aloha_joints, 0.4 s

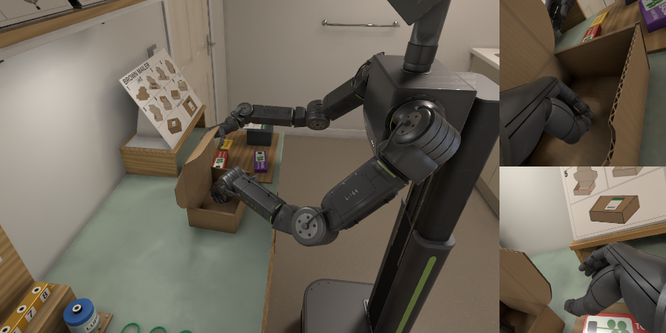R joints 31 28 -14 63 92 -51 4, 637 -219 969, 7 88 -46, 100 -8 -1, 48, tips 12 9 105, 18 70 106, 3 70 105, -10 70 102, -23 72 92. L joints 36 11 -49 73 47 -51 -10, 547 -36 863, -4 -15 -99, -67 74 -8, 0, tips 11 -33 100, 19 -39 104, 3 -37 102, -10 -40 100, -23 -44 92. Torso joints 818. Base. Camera 346 826 1599, 11 -82 -56, -99 -13 -1
[0.636, 0.195, -0.857, 1.274, 0.824, -0.895, -0.169, 0.00, 0.011, -0.033, 0.100, 0.019, -0.039, 0.104, 0.003, -0.037, 0.102, -0.010, -0.040, 0.100, -0.023, -0.044, 0.092, 0.546, 0.495, -0.246, 1.102, 1.598, -0.886, 0.067, 0.60, 0.012, 0.009, 0.105, 0.018, 0.070, 0.106, 0.003, 0.070, 0.105, -0.010, 0.070, 0.102, -0.023, 0.072, 0.092, 0.818, 0.000, 0.000, 0.000]

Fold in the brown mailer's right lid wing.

[0.631, 0.189, -0.859, 1.244, 0.839, -0.882, -0.188, 0.00, 0.011, -0.033, 0.099, 0.019, -0.038, 0.104, 0.001, -0.044, 0.106, -0.010, -0.042, 0.102, -0.023, -0.044, 0.092, 0.567, 0.346, -0.169, 0.969, 1.678, -0.778, -0.056, 0.60, 0.012, 0.009, 0.105, 0.018, 0.071, 0.105, 0.003, 0.070, 0.105, -0.010, 0.070, 0.102, -0.023, 0.071, 0.092, 0.818, 0.000, 0.000, 0.000]
